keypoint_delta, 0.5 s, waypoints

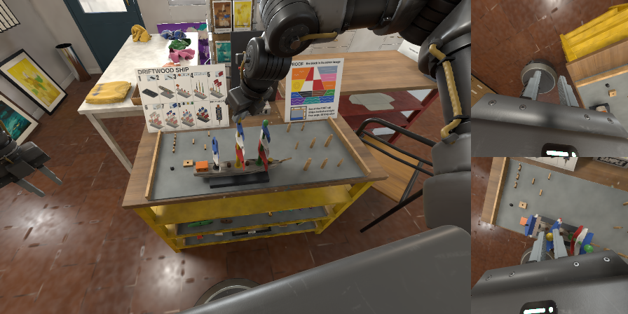R 11 346 448, -25 91 33, 80 0 60, 15. L -530 455 275, 11 99 -8, 55 1 84, 35. Base. Camera 1457, 0 76 64, 100 0 0

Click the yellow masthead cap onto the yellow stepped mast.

R500501500513501508489501490 L500500500500500500500500500 B500500500
